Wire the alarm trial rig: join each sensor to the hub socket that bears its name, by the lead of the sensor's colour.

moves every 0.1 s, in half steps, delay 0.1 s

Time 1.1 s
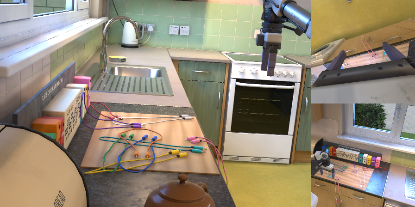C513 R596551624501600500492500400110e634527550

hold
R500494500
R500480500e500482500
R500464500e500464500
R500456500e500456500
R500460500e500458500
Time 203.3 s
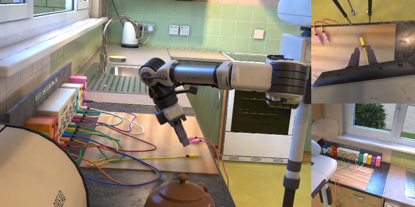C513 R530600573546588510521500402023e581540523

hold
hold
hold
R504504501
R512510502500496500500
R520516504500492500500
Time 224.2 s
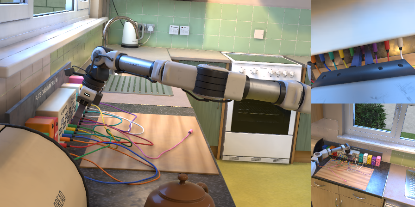C513 R443601608463593499498500600011e541550561

hold
R502500501501500498510
R503500503501500498509
hold
hold
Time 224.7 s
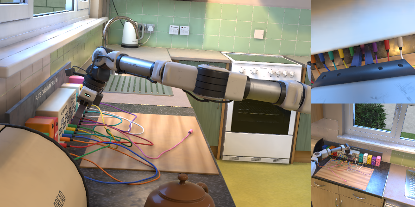C513 R443601608462593500498499600011e541550560

hold
R501500498
hold
hold
hold
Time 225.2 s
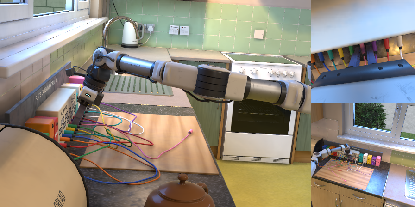C513 R443601608463593500498499600020e541550560

R504492501
R512484502
R527472502500502500500
R544466503499506502500
R567468506499518502500
R587476515499536502500
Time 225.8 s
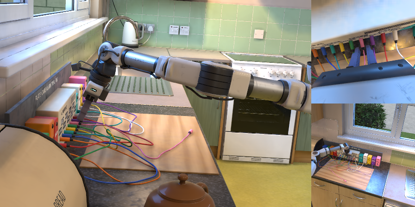C513 R449595609462593500500500600020e543547554

R601488522500554503500
R609498528500568503500e537518414
R614504529502576501500e537524424
R615504530502578501500e535526436
R615504530502576501500e532534443
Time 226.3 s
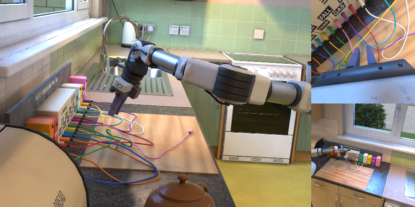C513 R476592614464591520549500587020e553547532

R614502532503576503500
R614504532504578501500
R615504530503578500503
R615504530503578500500
R617504532503578500500
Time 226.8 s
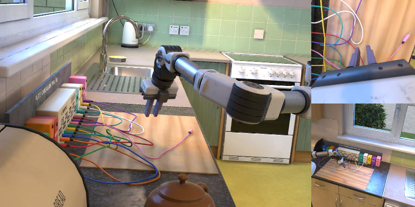C513 R507593622484590541594501535020e560555521

R611506532504574498500
R602508530504568498500
R581520528504554498500
R555530525501536498500
R528528516501518498500
